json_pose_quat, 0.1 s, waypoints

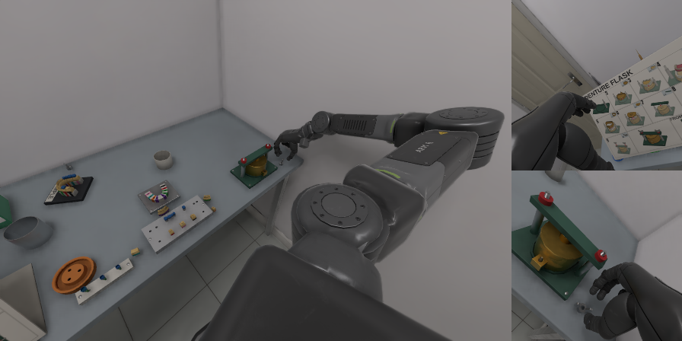R 240 -657 816, 2 -5 -100, 99 -10 2, 29, tips 15 25 125, 24 69 125, 6 68 125, -10 40 66, -21 39 59. L 396 362 1065, 34 0 -94, -94 0 -34, 96, tips 15 12 123, 21 -106 124, 4 -106 125, -13 -107 122, -28 -104 102. Base. Head -60 43. Camera 81 -72 1318, 30 -63 -71, -86 -50 9
{"right": {"position": [0.240, -0.657, 0.816], "rotation": [0.025, 0.742, 0.670, -0.012], "gripper": 0.029, "thumb": [0.015, 0.025, 0.125], "index": [0.024, 0.069, 0.125], "middle": [0.006, 0.068, 0.125], "ring": [-0.010, 0.040, 0.066], "little": [-0.021, 0.039, 0.059]}, "left": {"position": [0.396, 0.362, 1.065], "rotation": [0.124, -0.697, 0.695, -0.123], "gripper": 0.096, "thumb": [0.015, 0.012, 0.123], "index": [0.021, -0.106, 0.124], "middle": [0.004, -0.106, 0.125], "ring": [-0.013, -0.107, 0.122], "little": [-0.028, -0.104, 0.102]}, "base": [0.000, 0.000, 0.000], "head": [-1.043, 0.749]}

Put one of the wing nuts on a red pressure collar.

{"right": {"position": [0.242, -0.658, 0.804], "rotation": [0.025, 0.740, 0.672, -0.012], "gripper": 0.023, "thumb": [0.015, 0.028, 0.124], "index": [0.024, 0.068, 0.125], "middle": [0.006, 0.067, 0.125]}, "left": {"position": [0.396, 0.361, 1.065], "rotation": [0.119, -0.697, 0.696, -0.124]}, "base": [0.000, -0.001, 0.000]}
